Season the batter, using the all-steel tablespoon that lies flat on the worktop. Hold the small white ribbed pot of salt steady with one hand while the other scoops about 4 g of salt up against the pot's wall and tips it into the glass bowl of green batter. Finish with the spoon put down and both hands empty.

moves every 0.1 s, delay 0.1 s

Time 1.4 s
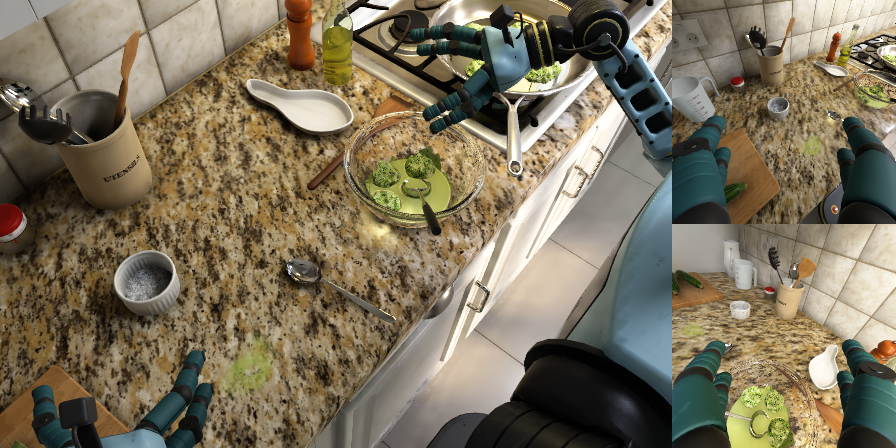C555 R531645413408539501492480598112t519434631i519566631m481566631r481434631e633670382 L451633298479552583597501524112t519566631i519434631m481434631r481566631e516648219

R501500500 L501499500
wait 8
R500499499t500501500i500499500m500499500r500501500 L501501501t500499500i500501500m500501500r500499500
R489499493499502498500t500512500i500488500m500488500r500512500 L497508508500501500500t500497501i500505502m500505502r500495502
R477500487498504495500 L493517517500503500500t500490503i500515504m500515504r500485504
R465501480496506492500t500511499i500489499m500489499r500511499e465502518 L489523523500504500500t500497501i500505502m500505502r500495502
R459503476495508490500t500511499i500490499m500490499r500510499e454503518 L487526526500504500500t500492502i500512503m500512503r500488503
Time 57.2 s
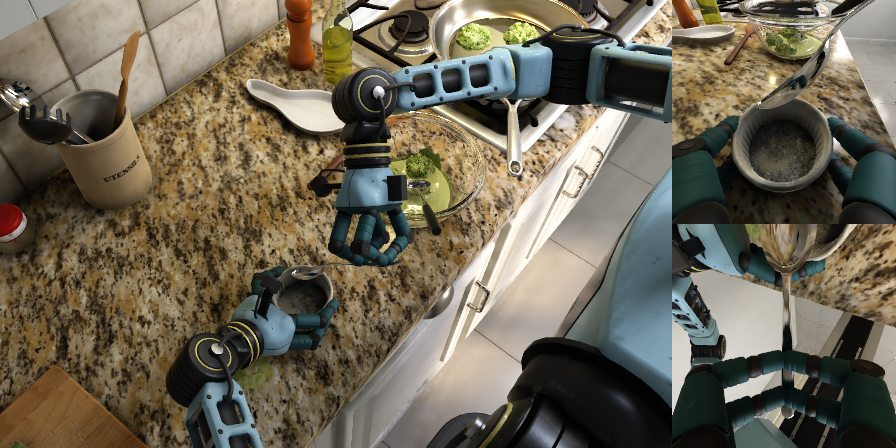C555 R510668350505564423562558552000t519495608i519505608m481506607r481495608e580639414 L485699357549553570582500443081t518547631i519450632m481452631r481545631e494661251

hold
Lt501479499i499531497m499529497r499472497
hold
R502499500
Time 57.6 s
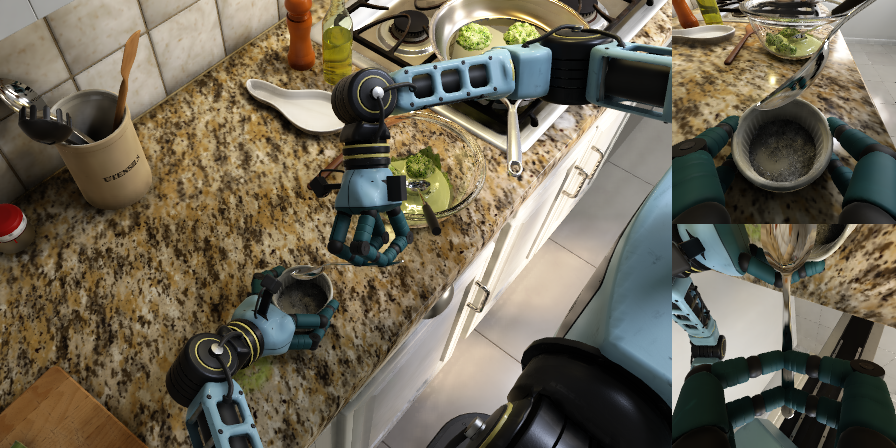C555 R509668350505564423562558552000t519495608i519505608m481506607r481495608e580639413 L485699357549553570582500443081t519547630i519450631m481452631r481545631e494661251

hold
hold
hold
hold
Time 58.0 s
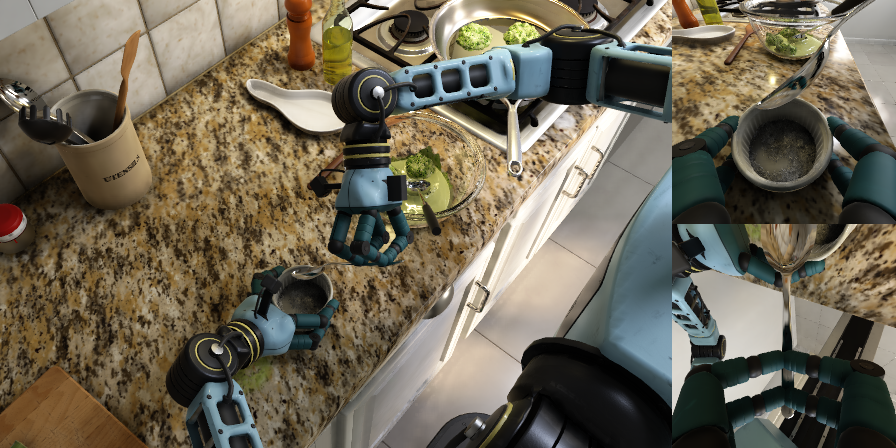C555 R510668350505564423562558552000t519495608i519505608m481506607r481495608e580639414 L485699357549553570582500443081t519547630i519450631m481452631r481545631e494661251

hold
hold
hold
hold
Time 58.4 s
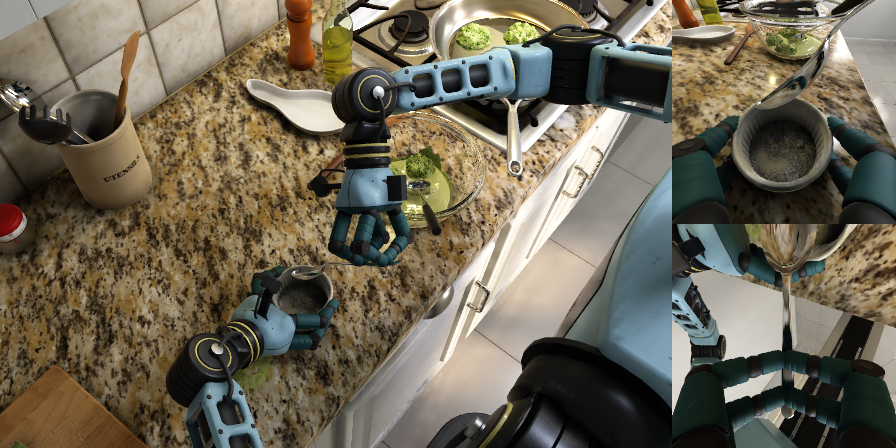C555 R510668350505564423562558552000t519495608i519505608m481506607r481495608e580639414 L485699357549553570582500443081t519547630i519450631m481452631r481545631e494661251

hold
hold
hold
hold
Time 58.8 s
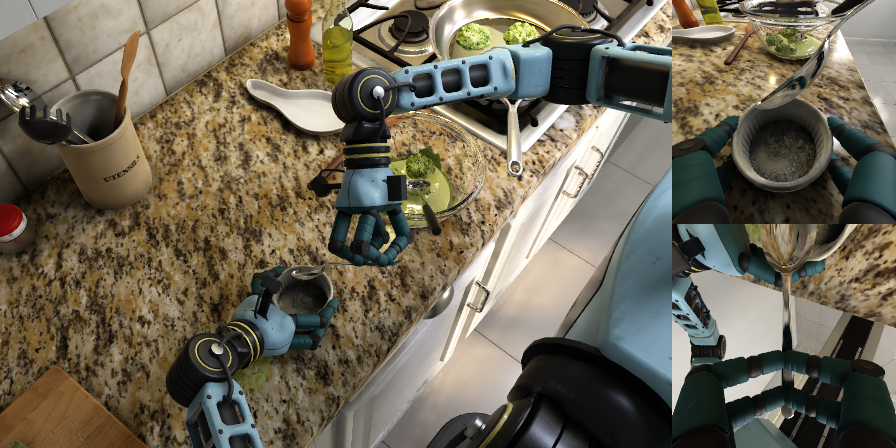C555 R510668350505564423562558552000t519495608i519505608m481506607r481495608e580639414 L485699357549553570582500443081t519547630i519450631m481452631r481545631e494661251

hold
hold
hold
hold
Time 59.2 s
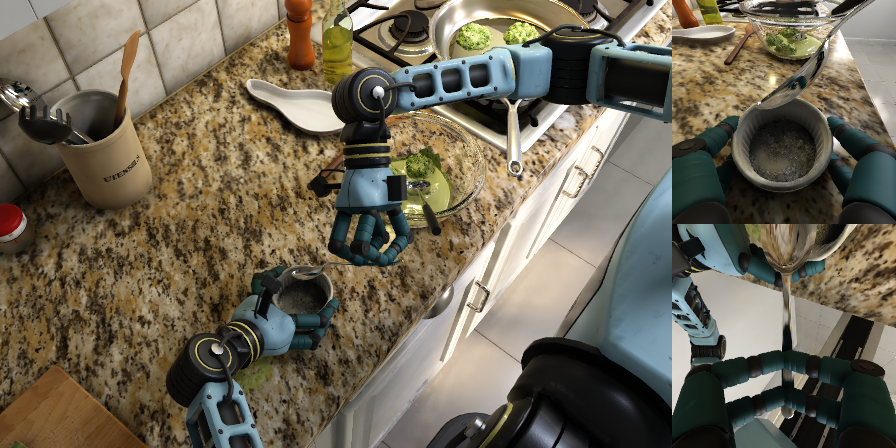C555 R510668350505564423562558552000t519495608i519505608m481506607r481495608e580639414 L485699357549553570582500443081t519547630i519450631m481452631r481545631e494661251

hold
hold
hold
hold
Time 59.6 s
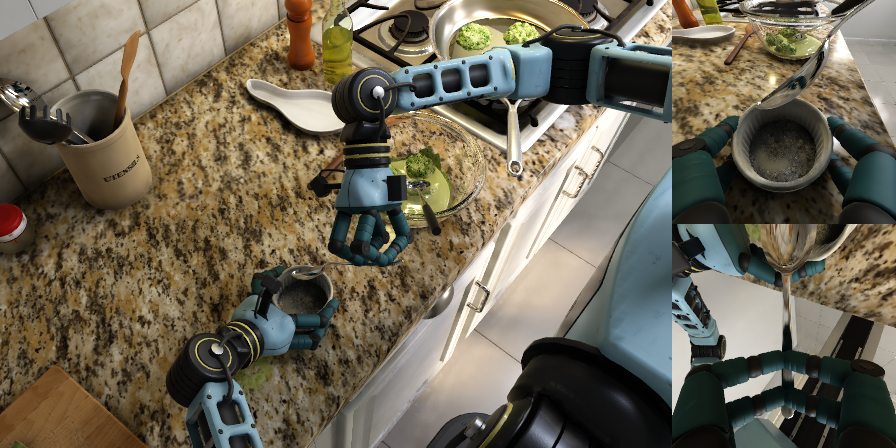C555 R510668350505564423562558552000t519495608i519505608m481506607r481495608e580639414 L485699357549553570582500443081t519547630i519450631m481452631r481545631e494661251

hold
hold
hold
hold
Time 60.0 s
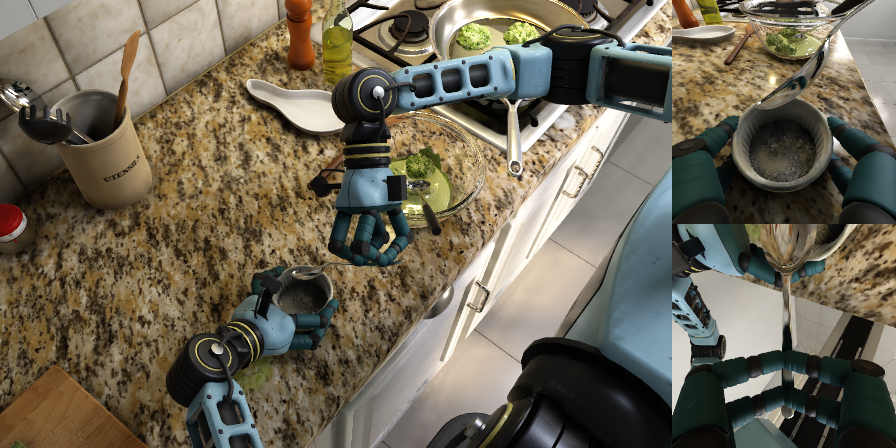C555 R510668350505564423562558552000t519495608i519505608m481506607r481495608e580639414 L485699357549553570582500443081t519547630i519450631m481452631r481545631e494661251

hold
hold
hold
hold
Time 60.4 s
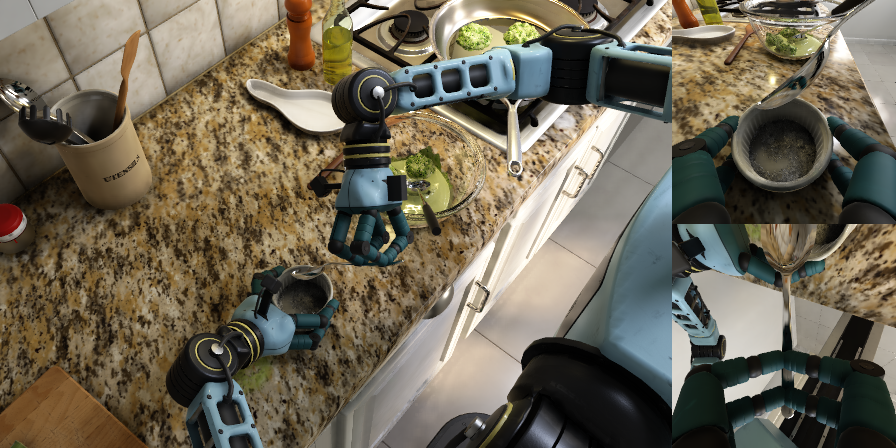C555 R510668350505564423562558552000t519495608i519505608m481506607r481495608e580639414 L485699357549553570582500443081t519547630i519450631m481452631r481545631e494661251

hold
hold
hold
hold
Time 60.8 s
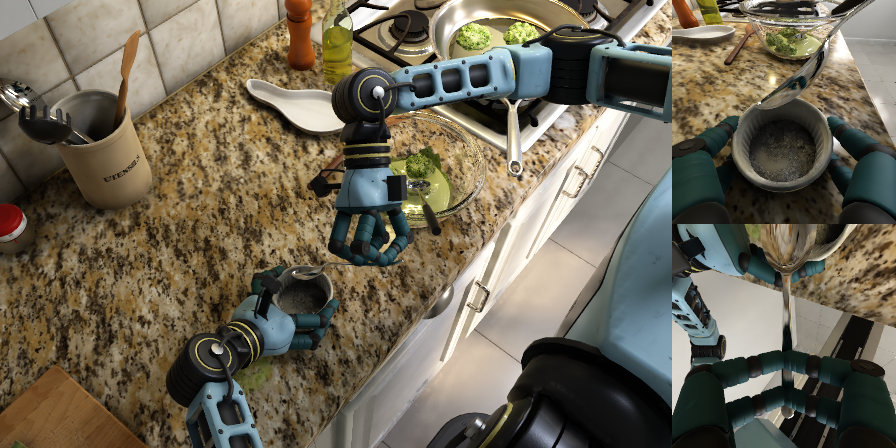C555 R510668350505564423562558552000t519495608i519505608m481506607r481495608e580639414 L485699357549553570582500443081t519547630i519450631m481452631r481545631e494661251

hold
hold
hold
hold
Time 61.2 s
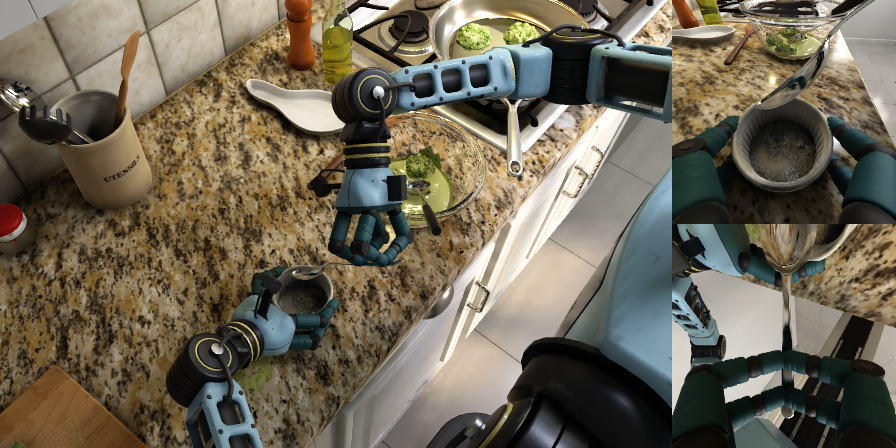C555 R510668350505564423562558552000t519495608i519505608m481506607r481495608e580639414 L485699357549553570582500443081t519547630i519450631m481452631r481545631e494661251

hold
hold
hold
hold
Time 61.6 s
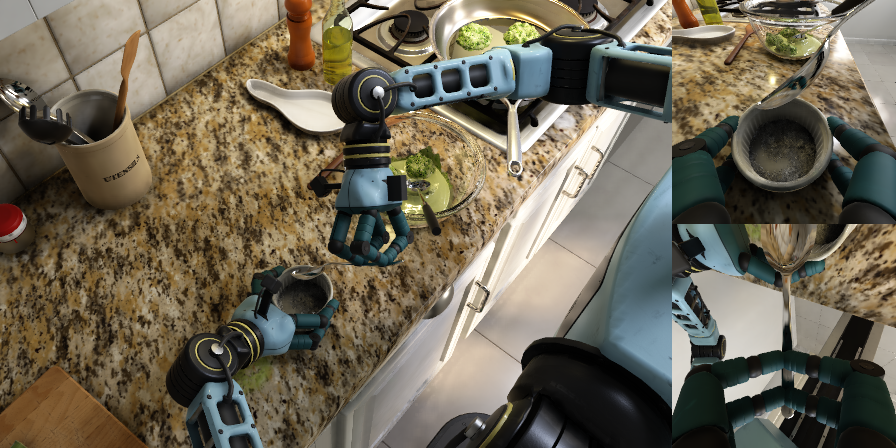C555 R510668350505564423562558552000t519495608i519505608m481506607r481495608e580639414 L485699357549553570582500443081t519547630i519450631m481452631r481545631e494661251

hold
hold
hold
hold
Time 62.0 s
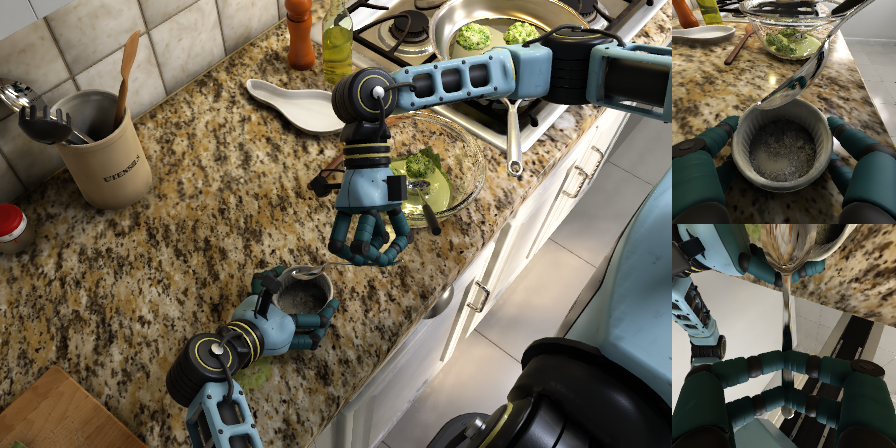C555 R510668350505564423562558552000t519495608i519505608m481506607r481495608e580639414 L485699357549553570582500443081t519547630i519450631m481452631r481545631e494661251

hold
hold
hold
hold
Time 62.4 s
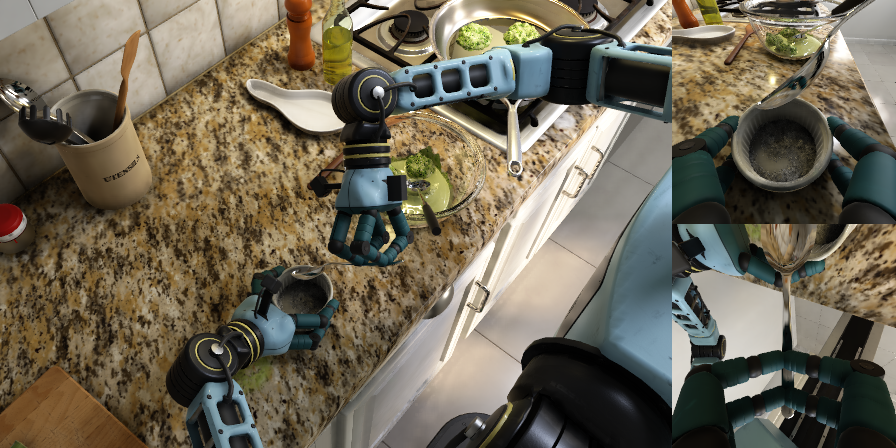C555 R510668350505564423562558552000t519495608i519505608m481506607r481495608e580639414 L485699357549553570582500443081t519547630i519450631m481452631r481545631e494661251

hold
hold
hold
hold
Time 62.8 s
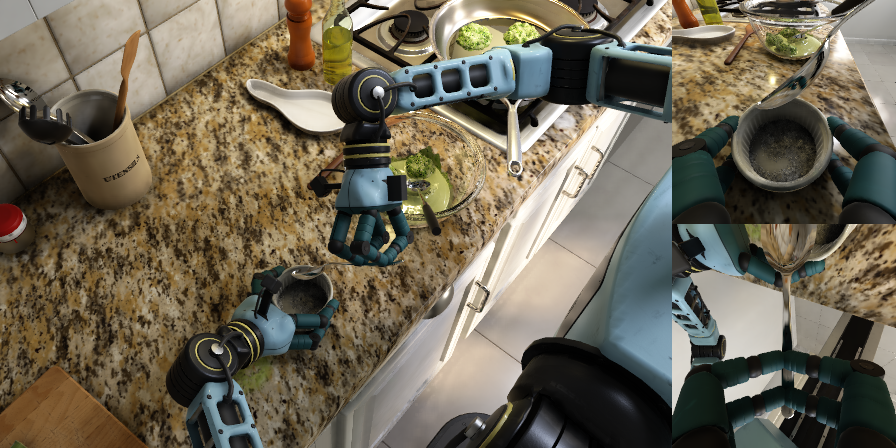C555 R510668350505564423562558552000t519495608i519505608m481506607r481495608e580639414 L485699357549553570582500443081t519547630i519450631m481452631r481545631e494661251

hold
hold
hold
hold
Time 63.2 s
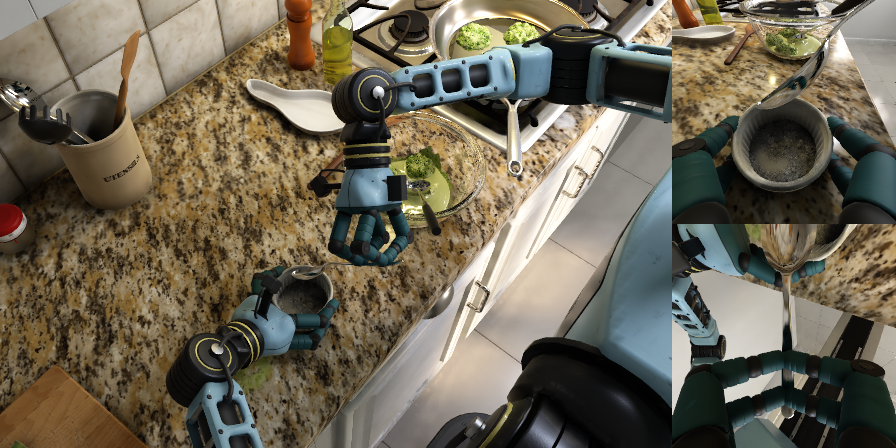C555 R510668350505564423562558552000t519495608i519505608m481506607r481495608e580639414 L485699357549553570582500443081t519547630i519450631m481452631r481545631e494661251

hold
hold
hold
hold
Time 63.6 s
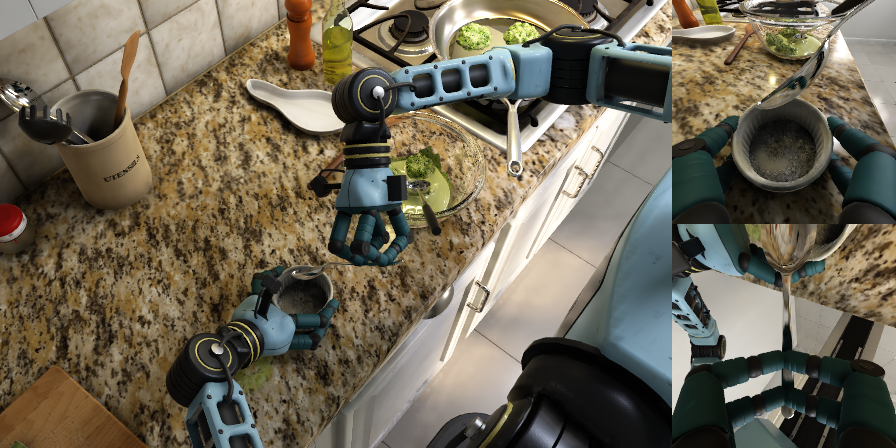C555 R510668350505564423562558552000t519495608i519505608m481506607r481495608e580639414 L485699357549553570582500443081t519547630i519450631m481452631r481545631e494661251

hold
hold
hold
hold
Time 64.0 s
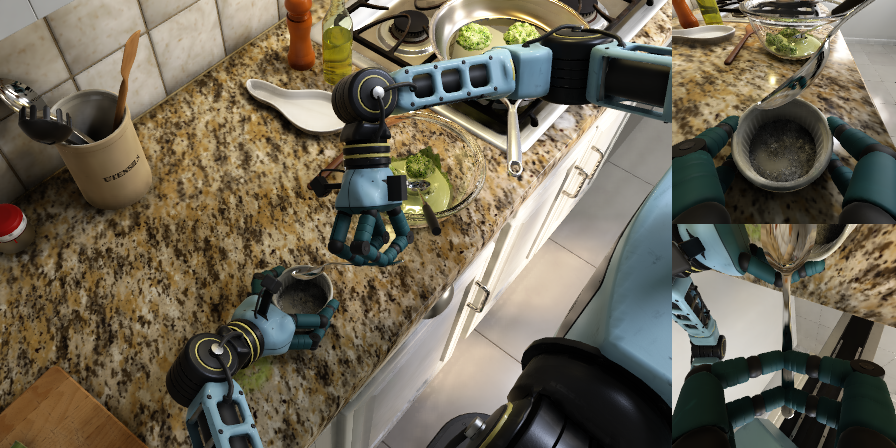C555 R510668350505564423562558552000t519495608i519505608m481506607r481495608e580639414 L485699357549553570582500443081t519547630i519450631m481452631r481545631e494661251

hold
hold
hold
hold
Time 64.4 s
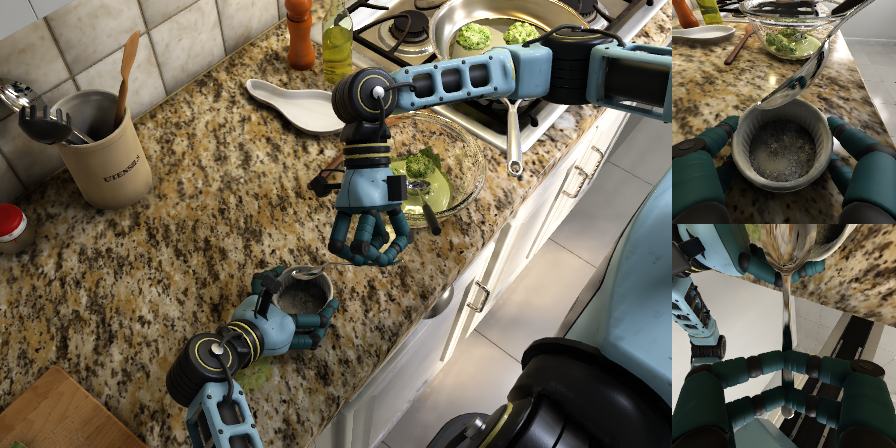C555 R510668350505564423562558552000t519495608i519505608m481506607r481495608e580639414 L485699357549553570582500443081t519547630i519450631m481452631r481545631e494661251

hold
hold
hold
R500504499496500499500
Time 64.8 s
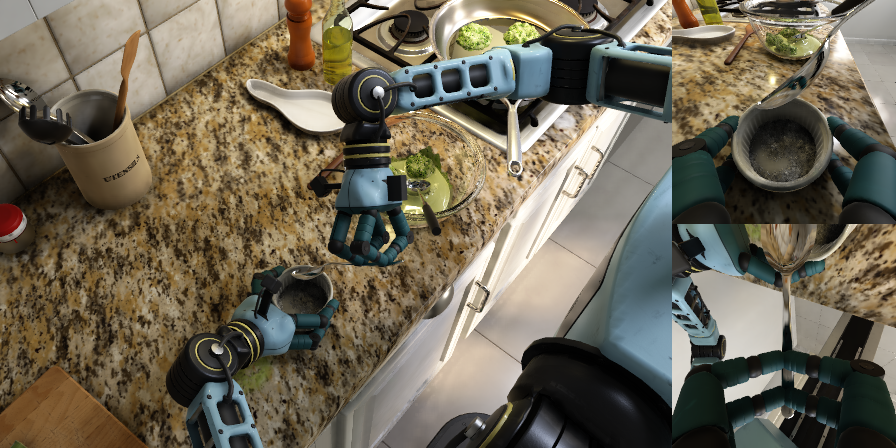C555 R510668350505564423562558552000t519495608i519505608m481506607r481495608e580639414 L485699357549553570582500443081t519547630i519450631m481452631r481545631e494661251

R499509498492501498500
R497513497489501498500
R497515497488502498500
R497515497488501498500
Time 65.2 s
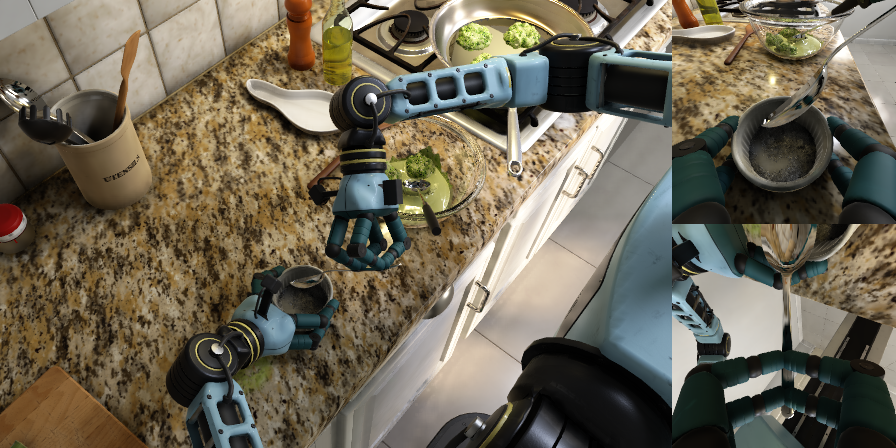C555 R508671349505555417564562545000t519495608i519505608m481506607r481495608e580643411 L485699357549553570582500443081t519547630i519450631m481452631r481545631e494661251

R497516497488501497500
R497516498488501497500
R498516498489502497500
R499516498492502499500
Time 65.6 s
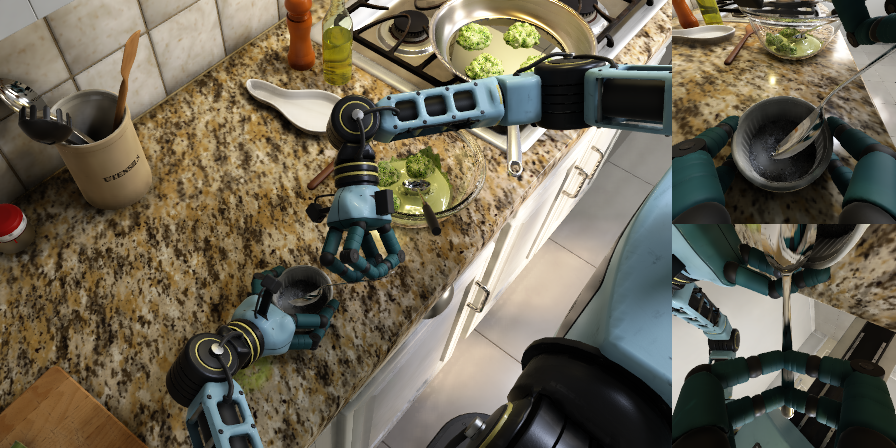C555 R507677348506542409567565535000t519495608i519505608m481506607r481495608e580648407 L485699357549553570582500443081t519547630i519450631m481452631r481545631e494661251

R501515499
R501510499
hold
R502502501500503500500i500490492m500491494r500508493
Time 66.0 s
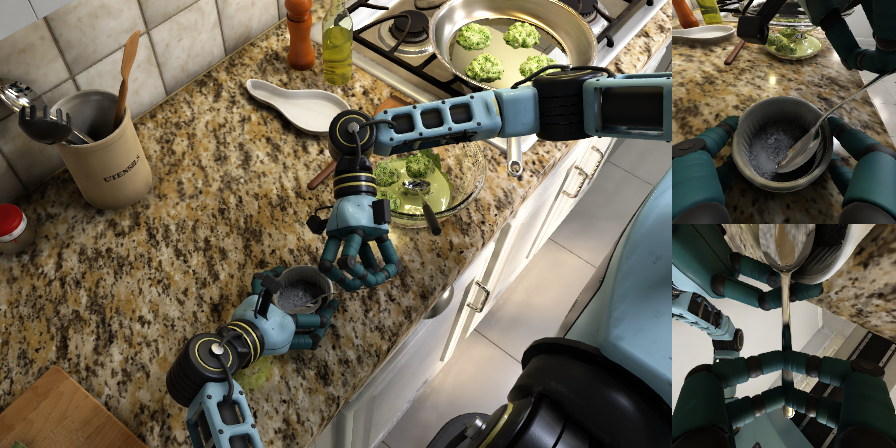C555 R507680348505539408567567532000t519495608i519505608m481506607r481495608e580650406 L485699357548553570582500443081t519547630i519450631m481452631r481545631e494661251

R503501503500506499500t500506496i500493494m500494496r500506495
R504500504500508499500t500504498i500496497m500497499r500503498
R504500505500508499500t500503499i500497498m500499500r500501499
R503500506500507500500
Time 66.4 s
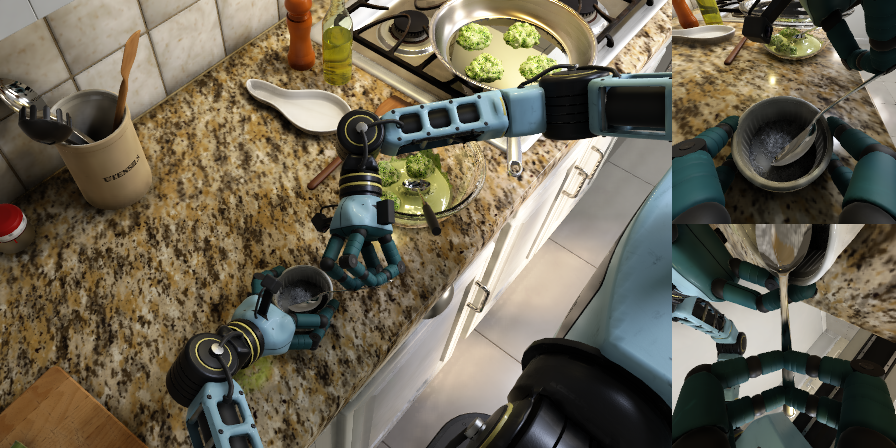C555 R507680349499540408570566528000t519494609i519506609m481507608r481495608e584651407 L485699357549553570582500443081t519547630i519450631m481452631r481545631e494661251

R502500508500506500500
R501499509500504500500m500497498r500502498
R500499510500503500500i500495497r500503498
R499499510500501500500t500504497i500495496m500496497r500503497
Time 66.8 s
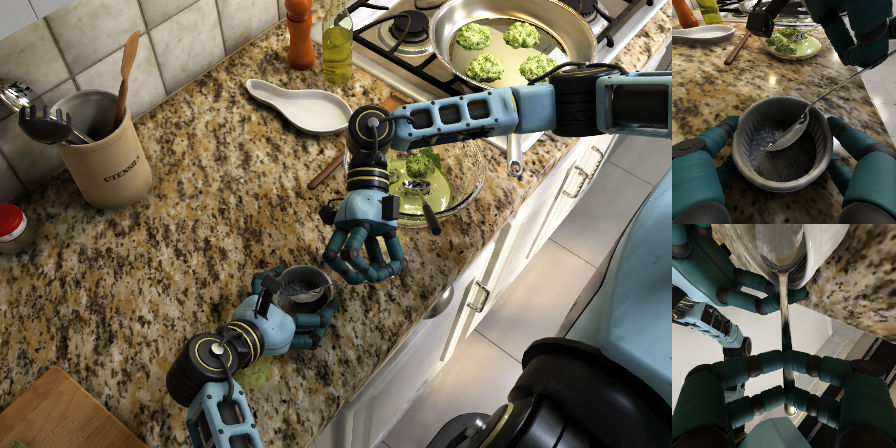C555 R507680351494540408571566524000t519494609i519506609m481507608r481495608e587651409 L485699357549553570582500443081t519547630i519450631m481452631r481545631e494661251

R499499511500499500500t500505497i500494496m500495497r500504497
R498500513500498500500i500494495
R498500512501497500500t500504498i500495497m500496498r500503498
R499502506505498500500t500503498i500496498m500498499r500502499
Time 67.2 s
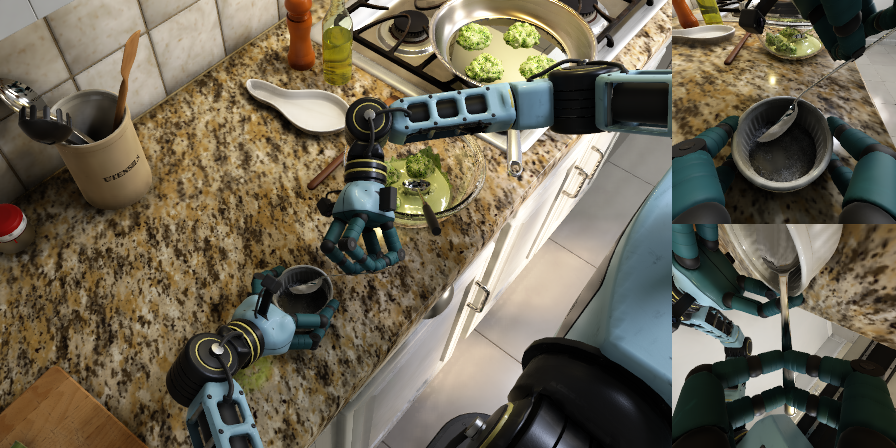C555 R506680355495540408570566525000t519495609i519506609m481507608r481495608e585650409 L485699357548553570582500443081t519547630i519450631m481452631r481545631e494661251

R501503499509499501500
R502505494513500502500i500496497m500497498
R502505493514500503500r500503498
R502504494510500502500t500504497i500495496m500496497r500503497
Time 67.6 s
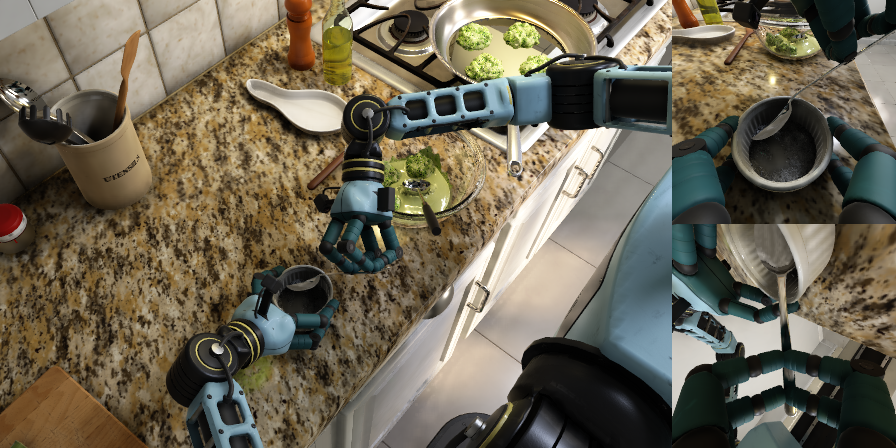C555 R506682354495552415569564535000t519494609i519506609m481507608r481495608e585648410 L485699357548553570582500443081t519547631i519450631m481452631r481545631e494661251

R502502496507500501500t500505497i500494495m500495497r500504497
R502503495509501502500
R502505491513501502500t500506496i500493494m500494496r500505496
R503508489517500503500i500492494
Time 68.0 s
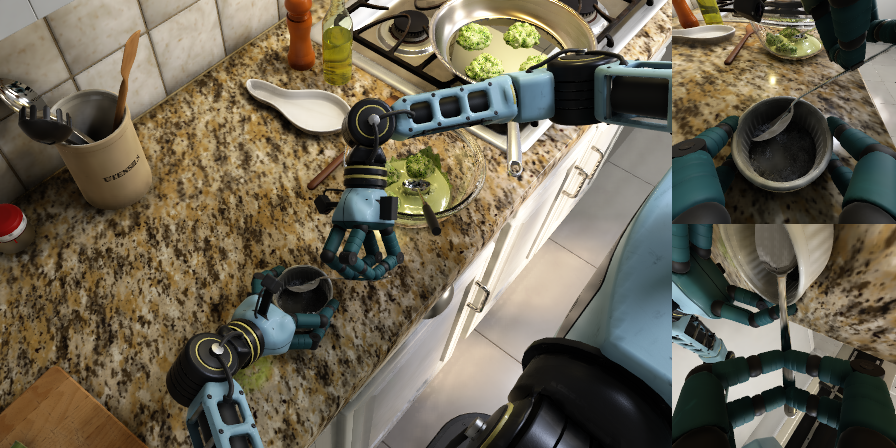C555 R506683353494559419568561540000t519494609i519506609m481507608r481495608e585647411 L485699357548553570582500443081t519547631i519450631m481452631r481545631e494661251

R504509487519500504500t500506495i500492493m500493495r500506495
R504509488520499504500t500507495i500491493
R504508489521499504500i500490492m500492495r500507495
R504507490521498505500t500507494m500491494r500507494
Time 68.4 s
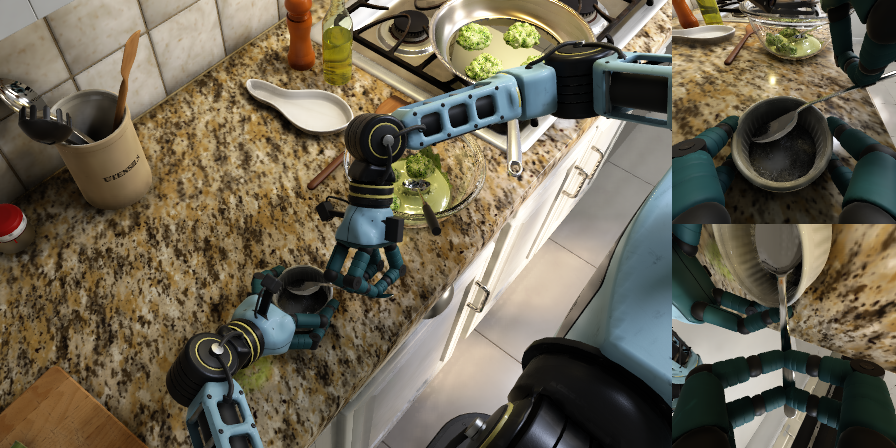C555 R507687349492575434565554553000t519495609i519506609m481507607r481495608e583643412 L485699357549553570582500443081t519547631i519450631m481452631r481545631e494661251

R505507491521497505500t500508494i500489491r500508494
R505507493521496505500i500489490r500509493
R505506495520495505500t500508493i500488489m500490493r500509492
R506506496520495505500t500509493r500510492
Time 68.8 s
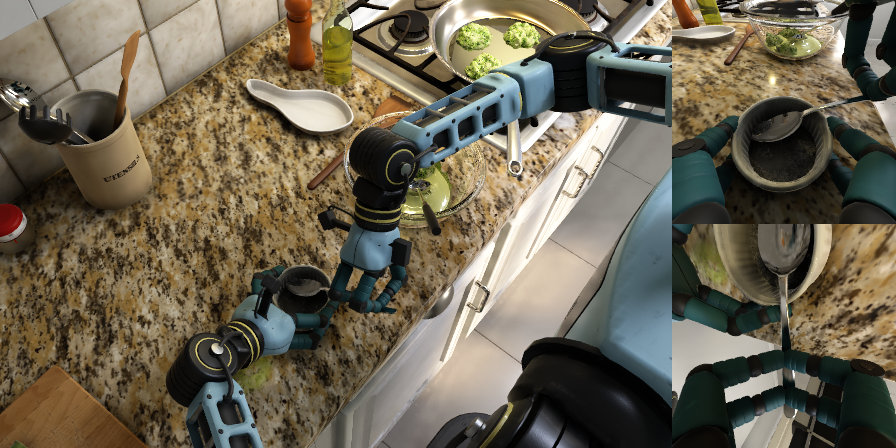C555 R508690347491588453560543567000t519495609i519506609m481507607r481495608e579640412 L485699357549553570582500443081t519547630i519450631m481452631r481545631e494661251

R505505497520494505500
R505504496520494504500
R504503496520494502500
R504502496520495501500 Lt499480499i501531498m501529497r501472498
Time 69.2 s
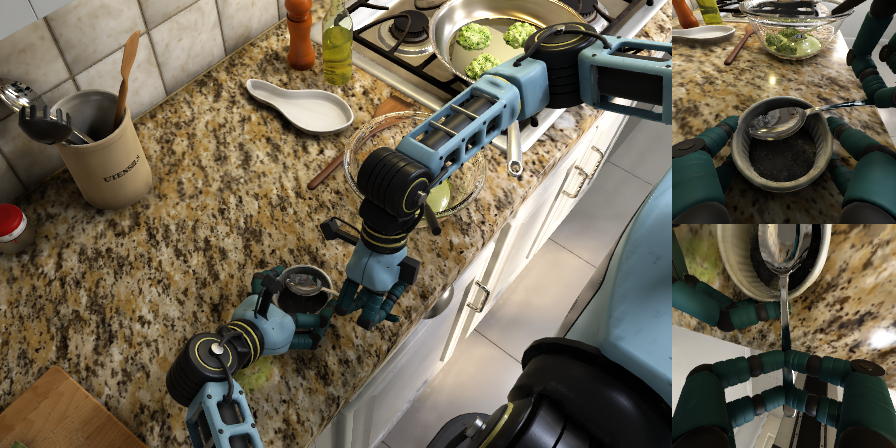C555 R509692346489596473554529579000t519495609i519506609m481506608r481495608e573636411 L485699357549553570582500443081t519547630i519450631m481452631r481545631e494661251

R503501497521495501500
R503500498521495501500
R503500498521494501500
R504502498521495501500
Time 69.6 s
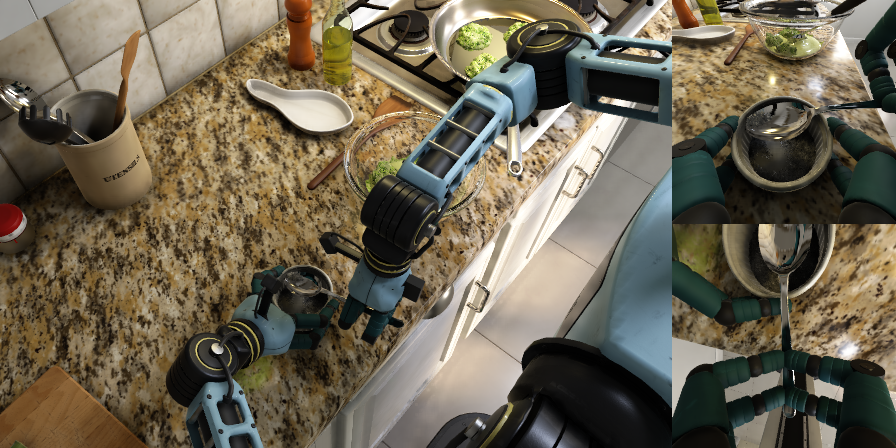C555 R510693346490599495549510587000t519495609i519506609m481506608r481495608e566632406 L485699357549553570582500443081t518547630i519450631m481452631r481545631e494661251

R504502499522496503500
R504502500523497505500
R503502501522497505500
R503501501516498504500
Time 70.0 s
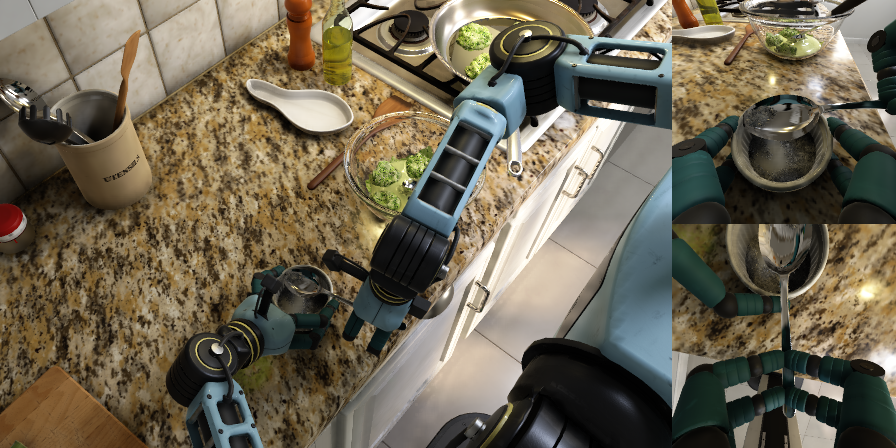C555 R511694346486597519545489588000t519495609i519506609m481506608r481495608e559629400 L485699357549553570582500443081t518547630i519450631m481452631r481545631e494661251

hold
hold
hold
hold
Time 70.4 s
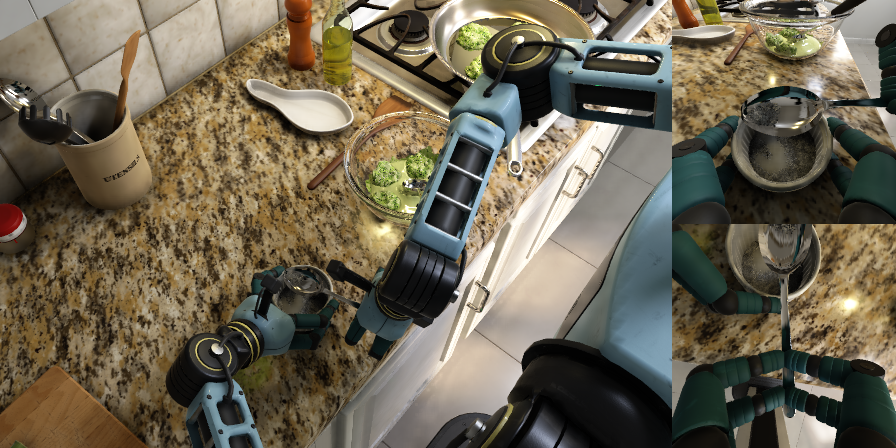C555 R511694347484595526545483588000t519495609i519506609m481506608r481495608e557628398 L485699357549553570582500443081t518547630i519450631m481452631r481545631e494661251

hold
hold
hold
hold
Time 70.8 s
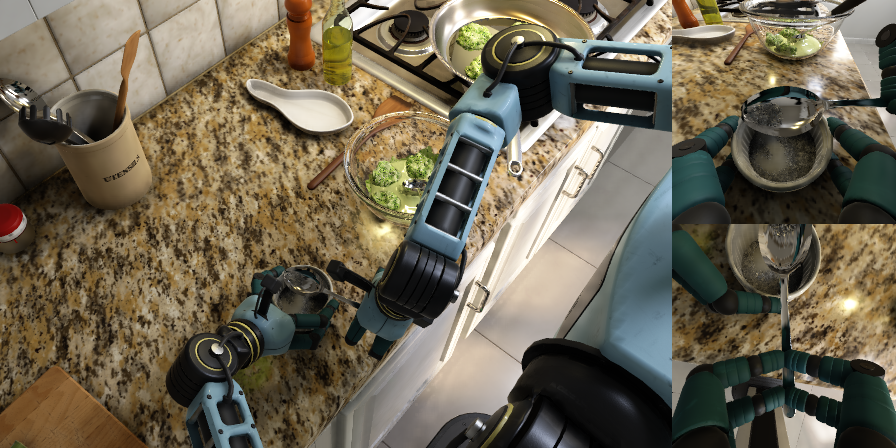C555 R511694347484595526545483588000t519495609i519506609m481506608r481495608e557628398 L485699356549553570582500443081t518547630i519450631m481452631r481545631e494661251

hold
hold
hold
hold
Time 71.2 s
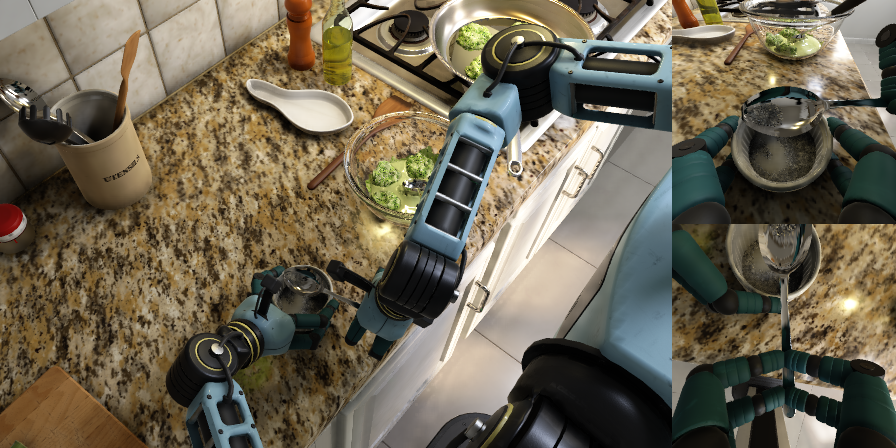C555 R511694347484595526545483588000t519495609i519506609m481506608r481495608e557628398 L485699356549553570582500443081t518547630i519450631m481452631r481545631e494661251

hold
hold
hold
hold
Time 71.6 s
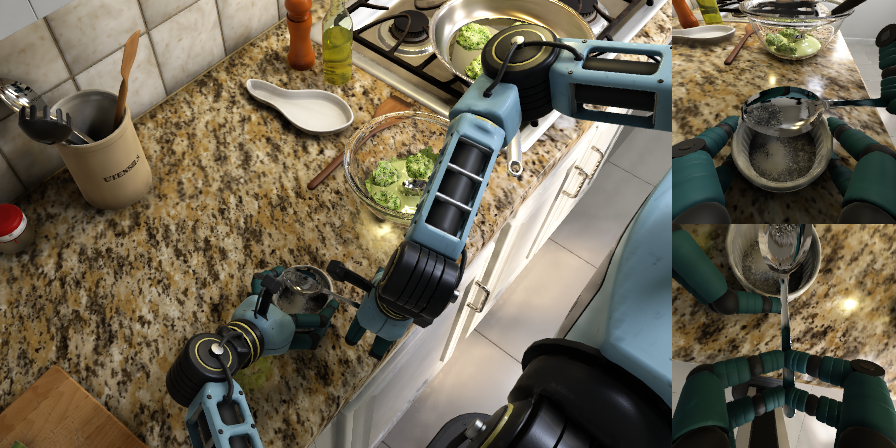C555 R511694347484595526545483588000t519495609i519506609m481506608r481495608e557628398 L485699356549553570582500443081t518547630i519450631m481452631r481545631e494661251

hold
hold
hold
hold
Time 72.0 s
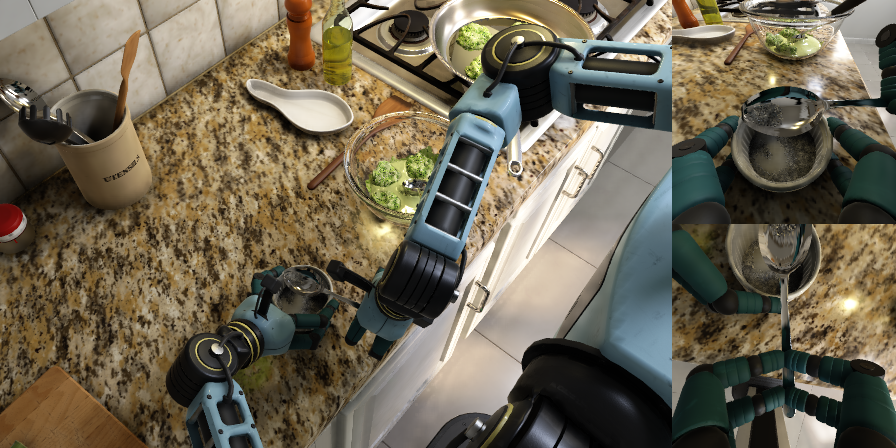C555 R511694347484595526545483588000t519495609i519506609m481506608r481495608e557628398 L485699356549553570582500443081t518547630i519450631m481452631r481545631e494661251

hold
hold
hold
hold
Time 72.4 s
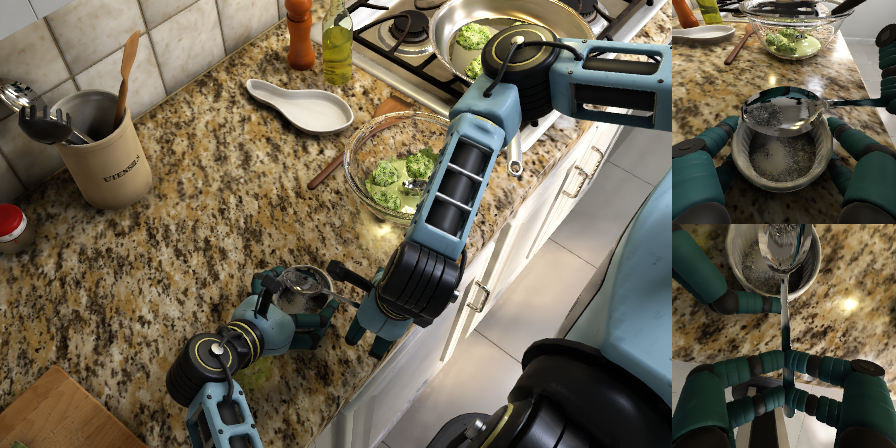C555 R511694347484595526545483588000t519495609i519506609m481506608r481495608e557628398 L485699356549553570582500443081t518547630i519450631m481452631r481545631e494661251

hold
hold
hold
hold
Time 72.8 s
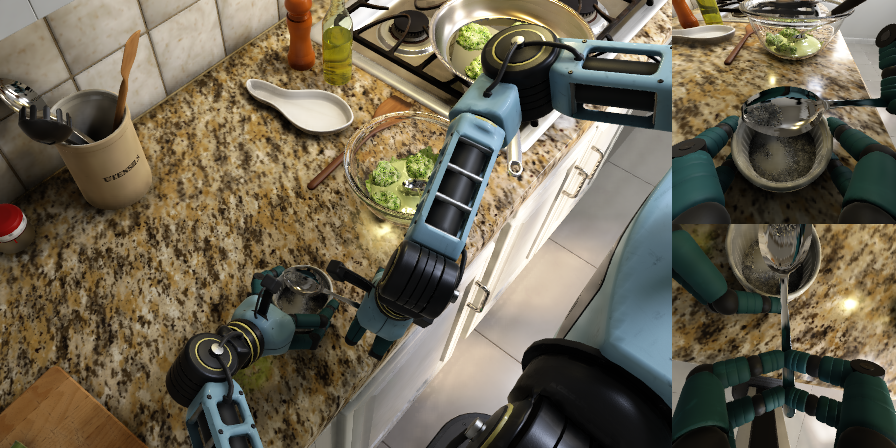C555 R511694347484595526545483588000t519495609i519506609m481506608r481495608e557628398 L485699356549553570582500443081t518547630i519450631m481452631r481545631e494661251

hold
hold
hold
hold
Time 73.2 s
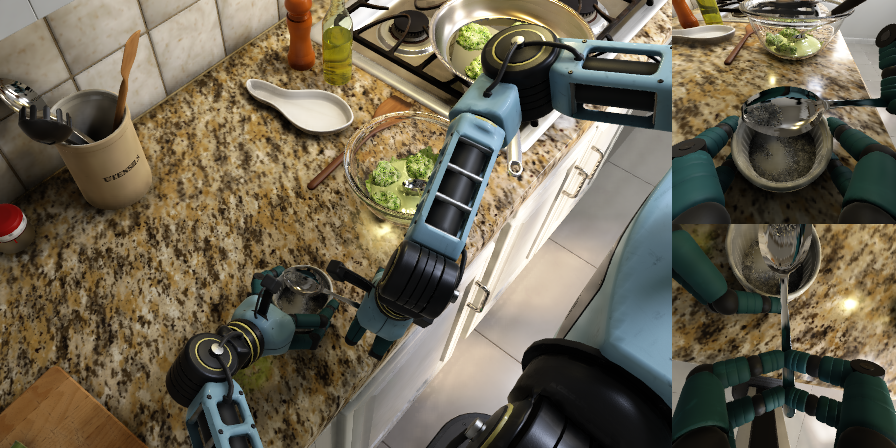C555 R511694347484595526545483588000t519495609i519506609m481506608r481495608e557628398 L485699356549553570582500443081t518547630i519450631m481452631r481545631e494661251

hold
hold
hold
hold
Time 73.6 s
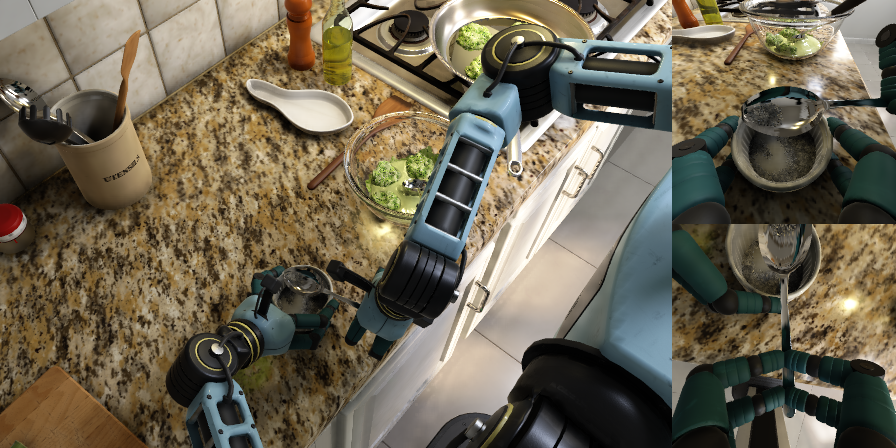C555 R511694347484595526545483588000t519495609i519506609m481506608r481495608e557628398 L485699356549553570582500443081t518547630i519450631m481452631r481545631e494661251

hold
hold
hold
hold
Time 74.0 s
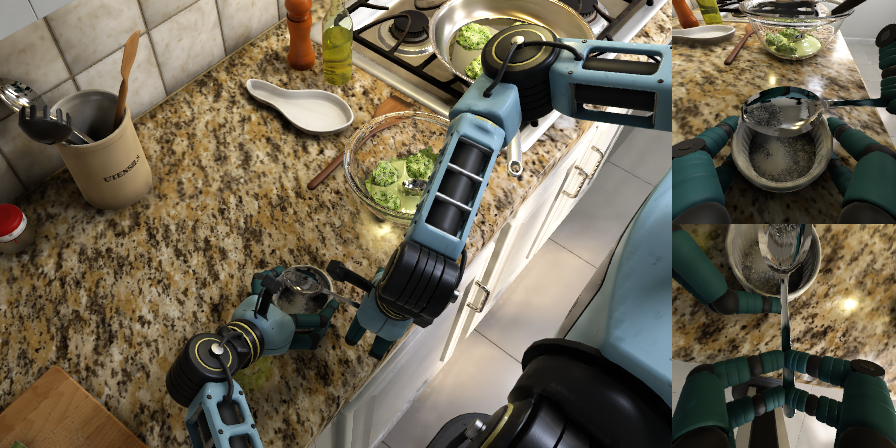C555 R511694347484595526545483588000t519495609i519506609m481506608r481495608e557628398 L485699356549553570582500443081t518547630i519450631m481452631r481545631e494661251

hold
hold
hold
hold
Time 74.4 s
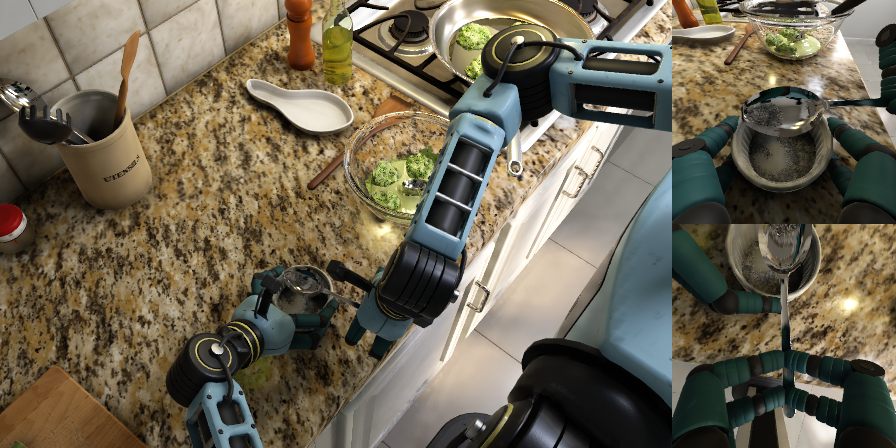C555 R511694347484595526545483588000t519495609i519506609m481506608r481495608e557628398 L485699356549553570582500443081t518547630i519450631m481452631r481545631e494661251

hold
hold
hold
hold
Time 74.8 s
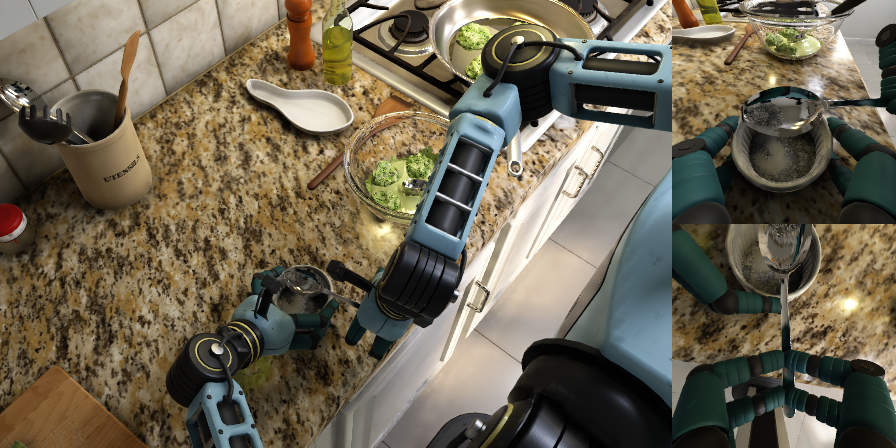C555 R511694347484595526545483588000t519495609i519506609m481506608r481495608e557628398 L485699356549553570582500443081t518547630i519450631m481452631r481545631e494661251

hold
hold
R500493500497503504500
R499487501494507508500
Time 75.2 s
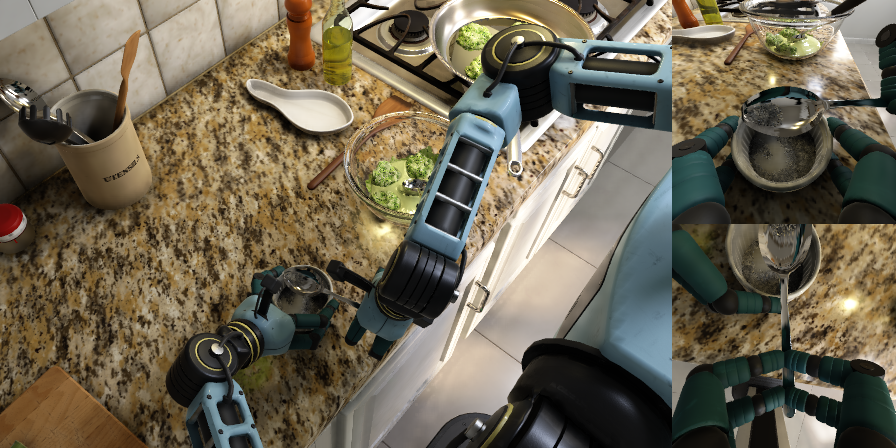C555 R511693347483595525546485587000t519495609i519506609m481506608r481495608e557628398 L485699356549553570582500443081t518547630i519450631m481452631r481545631e494661251

R498483502492512510500
R498482503492515510500
R497483504493517509500
R496484505494519507500
